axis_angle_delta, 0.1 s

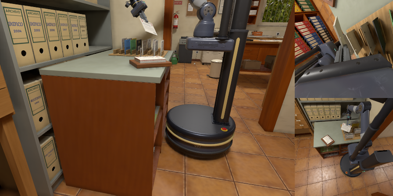R 459 162 1020, -58 15 -80, 79 -15 -60, 3. Base. Camera 74 1410 968, 26 -89 -38, -96 -29 1

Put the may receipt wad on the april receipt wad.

position: -1.7 4.9 -1.9; rotation: 0.42 0.78 -0.46 8.8; gripper: 0.0
base: 0.0 0.0 0.0
